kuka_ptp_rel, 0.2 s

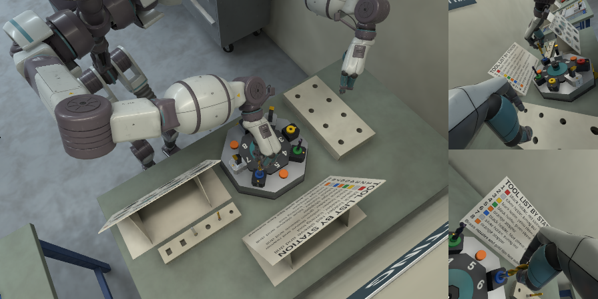R joints 134 9 -115 95 67 -86 97, 759 79 216, 1 -26 -96, 97 -22 7, 3, tips 22 40 153, 24 72 155, 9 55 79. L joints 93 64 -55 74 106 -78 -54, 773 507 233, 1 -1 -100, -50 86 -1, 24, tips 22 -27 153, 22 -89 155, 8 -54 92. Torso joints 452. Base. Camera 1031 -276 1164, -37 28 -89, 71 70 -7

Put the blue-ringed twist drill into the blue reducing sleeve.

R: PTP_REL {A1 -1.99, A2 -0.64, A3 -1.21, A4 -0.52, A5 -1.13, A6 0.65, A7 1.55}
R: GRIP(0.5)
L: PTP_REL {A1 -0.83, A2 -0.05, A3 -0.26, A4 -0.15, A5 0.09, A6 0.49, A7 -0.36}
SET_torso({t1 5.6})
